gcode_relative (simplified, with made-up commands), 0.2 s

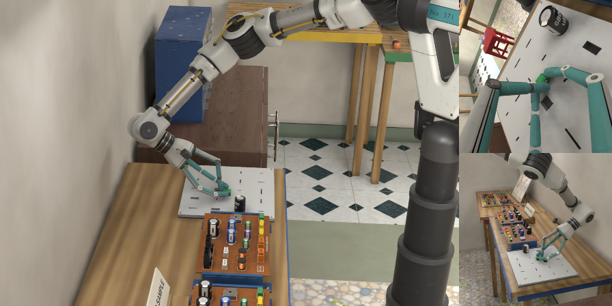R 243 -508 26, -59 54 -60, 44 -41 -80, 29, tips 0 19 187, 19 11 200, -19 11 200. Base. Camera 1445 790 1033, -61 -65 -45, -74 67 2

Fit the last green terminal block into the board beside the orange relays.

G91 G1 X0.2 Y0.2 Z-4.4 A0.0 B0.0 C0.0 S29.4
